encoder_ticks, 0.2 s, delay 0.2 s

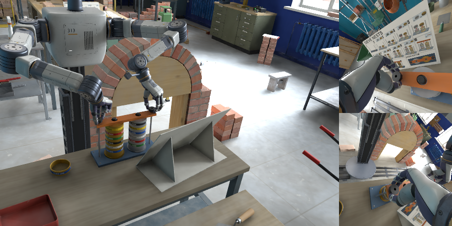R joints 87 21 -98 67 128 -85 -99, 539 -60 217, 0 1 -100, -77 64 0, 26, tips 15 25 124, 24 66 125, 6 66 125, -10 42 56, -22 42 51. L joints 100 43 -114 116 53 -83 113, 541 200 216, 0 -1 -100, -85 -53 0, 26, tips 14 -25 124, 24 -66 126, 6 -67 125, -10 -42 56, -22 -41 51. Torso joints 838. Base. Camera 1555 -395 856, -72 50 -49, 52 85 10
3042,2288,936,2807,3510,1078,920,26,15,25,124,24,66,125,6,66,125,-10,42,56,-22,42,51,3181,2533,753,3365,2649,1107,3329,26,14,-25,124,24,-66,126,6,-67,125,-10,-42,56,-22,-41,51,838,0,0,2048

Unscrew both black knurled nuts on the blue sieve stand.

3051,2152,911,2676,3430,845,547,13,15,24,124,24,67,125,6,67,125,-10,41,56,-22,42,51,3139,2406,808,3214,2831,876,3662,13,14,-25,124,24,-67,125,6,-68,125,-10,-41,56,-21,-41,51,837,0,0,2048
